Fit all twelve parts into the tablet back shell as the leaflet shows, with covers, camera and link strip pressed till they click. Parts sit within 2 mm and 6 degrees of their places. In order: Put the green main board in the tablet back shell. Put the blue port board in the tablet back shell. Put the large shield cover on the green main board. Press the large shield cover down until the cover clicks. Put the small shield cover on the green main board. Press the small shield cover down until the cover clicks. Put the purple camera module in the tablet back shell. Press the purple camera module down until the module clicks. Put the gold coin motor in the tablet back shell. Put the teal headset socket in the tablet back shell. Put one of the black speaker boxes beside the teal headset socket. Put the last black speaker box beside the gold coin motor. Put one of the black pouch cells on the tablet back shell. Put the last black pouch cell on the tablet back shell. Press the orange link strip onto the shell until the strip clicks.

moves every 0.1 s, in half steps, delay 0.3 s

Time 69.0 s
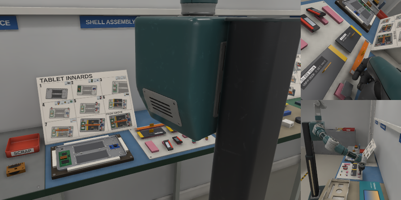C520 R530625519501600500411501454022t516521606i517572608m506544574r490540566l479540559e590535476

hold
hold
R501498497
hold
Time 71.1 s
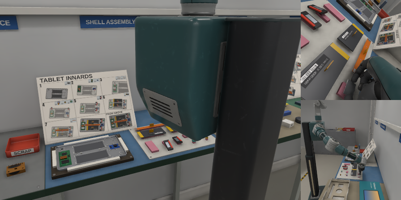C520 R530627519501600501411501454014t517526607i517566608m506544569r490540561l478540555e590537476

R496472493
R488460486e512476500
R469460474e508476502
R444476453e501490502
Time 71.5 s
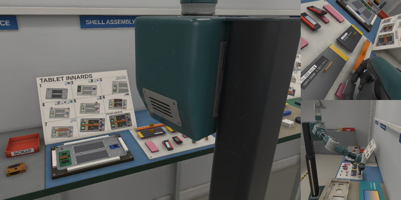C520 R530625519501600501411501454014t517526607i517566608m506544567r490541560l479541554e590536476

R425490439500502500500e491498505
R415496431e481498511
R413498430498502501500
R412498428
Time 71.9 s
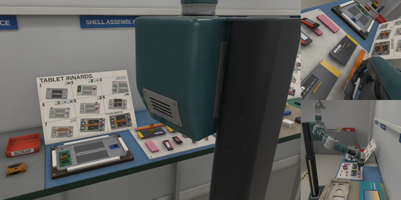C520 R521619512501600501411501454014t517526607i517566608m506544567r490542559l479541553e592532476

R412498428500502500500
R412498428e454504516
R412498428501502502500e448500518
R412498428501502502500e444498518
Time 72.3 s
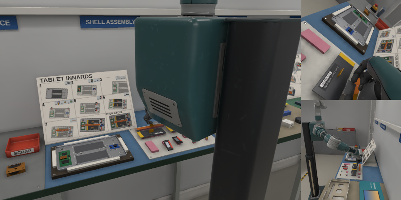C520 R502619497501600500411501455014t517526607i517566608m506544567r490542559l479541553e587532478

R413498427500502500500
R412498428500502500500
R412498428500504500500
R413500427e414494509
